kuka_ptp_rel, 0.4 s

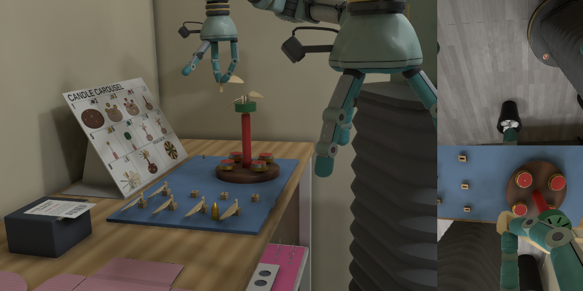R joints 118 71 -102 108 -121 125 -46, 413 -410 286, 0 0 -100, -78 -63 0, 75, tips 0 -119 120, 7 4 147, -8 4 147. L joints 92 64 -72 132 -123 130 -67, 347 289 255, 0 0 -100, 0 -100 0, 142, tips 0 82 147, 71 -41 147, -71 -41 147. Torso joints 428. Base. Camera 590 781 389, -13 -96 -23, -99 15 -4

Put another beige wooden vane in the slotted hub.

R: PTP_REL {A1 6.75, A2 4.77, A3 -5.50, A4 1.23, A5 -1.60, A6 2.65, A7 -47.19}
R: GRIP(59.8)
